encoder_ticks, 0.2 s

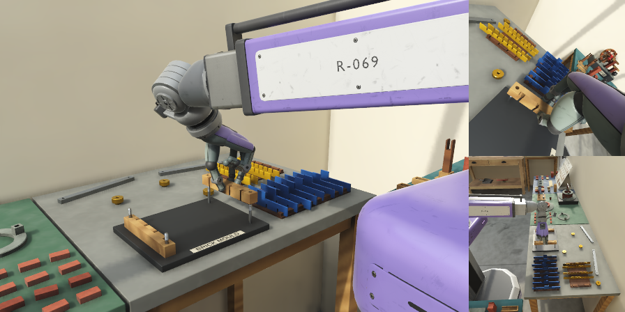R joints -20 82 47 -38 -89 104, 578 66 71, 2 -2 -100, 16 -99 2, 16, tips 15 32 121, 23 62 123, 7 63 123, -7 28 64, -17 30 57. Torso joints 697. Base. Camera -74 434 337, 83 -49 -27, -51 -86 -1
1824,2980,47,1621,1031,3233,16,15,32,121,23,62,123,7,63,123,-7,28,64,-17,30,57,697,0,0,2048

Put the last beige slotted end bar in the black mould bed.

1821,2973,50,1615,1031,3241,1,16,44,118,22,57,122,6,57,120,-8,28,63,-16,31,58,697,0,0,2048
